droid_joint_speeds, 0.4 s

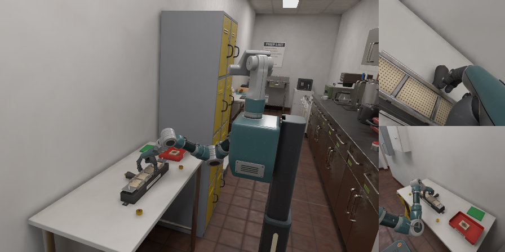R joints 35 25 -41 114 16 -96 45, 540 -66 76, 1 -2 -100, 100 -1 1, 69, tips 15 5 125, 24 88 126, 6 89 125, -10 41 61, -22 40 56. Torso joints 731. Base. Camera -16 953 665, 31 -91 -28, -94 -34 6

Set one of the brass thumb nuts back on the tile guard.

[0.06, -0.02, 0.03, 0.03, 0.04, -0.09, -0.01, 0.29, 0.000, 0.004, 0.000, 0.000, 0.000, 0.000, 0.000, 0.000, 0.000, 0.000, 0.000, 0.003, 0.001, -0.002, 0.004, 0.000, 0.000, 0.000, 0.000]
